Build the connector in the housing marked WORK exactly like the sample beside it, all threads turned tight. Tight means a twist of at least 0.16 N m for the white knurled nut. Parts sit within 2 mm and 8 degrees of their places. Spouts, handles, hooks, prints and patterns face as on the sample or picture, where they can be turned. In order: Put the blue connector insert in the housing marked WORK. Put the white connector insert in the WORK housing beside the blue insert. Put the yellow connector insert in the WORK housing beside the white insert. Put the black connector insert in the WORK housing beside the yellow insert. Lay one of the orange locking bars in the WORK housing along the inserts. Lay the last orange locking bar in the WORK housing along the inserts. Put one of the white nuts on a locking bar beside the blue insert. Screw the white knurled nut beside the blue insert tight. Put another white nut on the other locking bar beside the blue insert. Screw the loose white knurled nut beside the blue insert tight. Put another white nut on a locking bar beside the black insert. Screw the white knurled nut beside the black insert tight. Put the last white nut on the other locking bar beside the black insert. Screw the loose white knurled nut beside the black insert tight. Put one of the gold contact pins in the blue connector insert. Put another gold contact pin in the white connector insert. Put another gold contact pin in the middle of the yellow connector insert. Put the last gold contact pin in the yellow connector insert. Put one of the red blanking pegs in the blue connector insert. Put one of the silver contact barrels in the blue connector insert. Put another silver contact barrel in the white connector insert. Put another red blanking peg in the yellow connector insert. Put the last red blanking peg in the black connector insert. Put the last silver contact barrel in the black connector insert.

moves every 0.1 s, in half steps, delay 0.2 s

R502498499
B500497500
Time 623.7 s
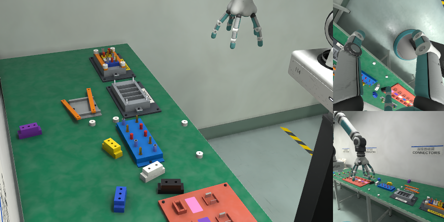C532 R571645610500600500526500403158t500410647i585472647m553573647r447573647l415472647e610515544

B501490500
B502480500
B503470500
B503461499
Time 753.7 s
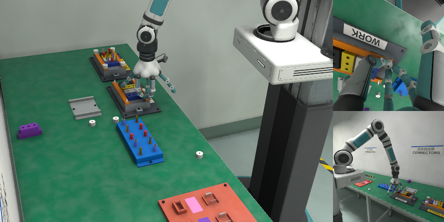C532 R487704604500600500486500401017t500484646i602467638m510513646r490514646l397466637e532550600

R503500500500572500500
R503500500500590500500i500500499l497499497
R501500502500600500500i500499500
R501500502500604500500i499500501
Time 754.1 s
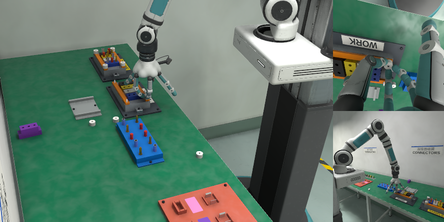C532 R487704604500600500456500410017t500484646i603467638m510513646r490514646l395466636e532550600

R503500500500602500500
R503500500500588500500i500501500m495496498r501494498
R503500500500566500500
R503500500500536500500
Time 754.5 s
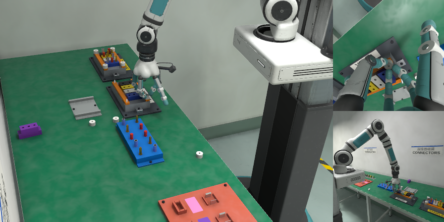C532 R487704604500600500406500466017t500484646i602467638m510513646r491515646l398467638e532550600

R501500502500512500500i499500500m496494497r502493497
hold
hold
R503500500498530501500
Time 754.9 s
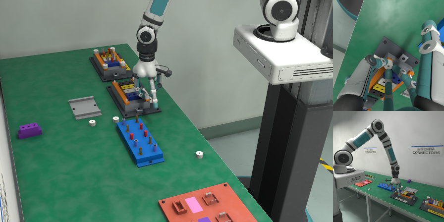C532 R487704604500600500400500497017t500484646i602467638m510514647r490514646l398467639e532550600

R503500500498564501500
R504500502500586500500
R503500500500598500500
R503500500500604500500i499500501m494496496l496499497
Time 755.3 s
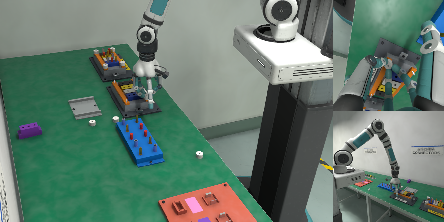C532 R487704604500600500402500520017t500484646i601467638m510513647r490514646l398467639e532550600

R503500500500604500500
R503500500500594500500t500504498i500500501m493498497r500494498
R503500500500576500500i501499499m492499498r499494498l496498497
R504500502500550500500i502499498m492500498l496498497
